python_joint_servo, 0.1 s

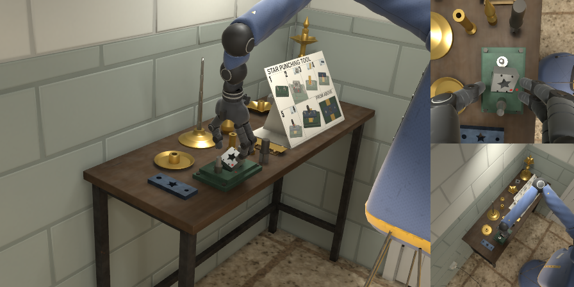R joints 110 12 -117 110 -71 7 3, 676 14 91, 7 -14 -99, -100 -4 -7, 68, tips 0 -46 177, 15 44 178, -15 44 178. Torso joints 680. Base. Camera -216 1115 741, 60 -69 -41, -74 -67 6
arm.servo_j([1.913, 0.202, -2.046, 1.917, -1.237, 0.121, 0.049])
arm.gripper.move(0.068)
arm.move_thumb(0.000, -0.046, 0.177)
arm.move_index(0.015, 0.044, 0.178)
arm.move_middle(-0.015, 0.044, 0.178)
torso.move(0.680)
base.move(0.000, 0.000, 0.000)

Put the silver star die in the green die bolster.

arm.servo_j([1.978, 0.066, -2.133, 1.913, -1.257, 0.131, 0.183])
arm.gripper.move(0.069)
arm.move_thumb(0.000, -0.047, 0.177)
arm.move_index(0.015, 0.046, 0.178)
arm.move_middle(-0.015, 0.045, 0.178)
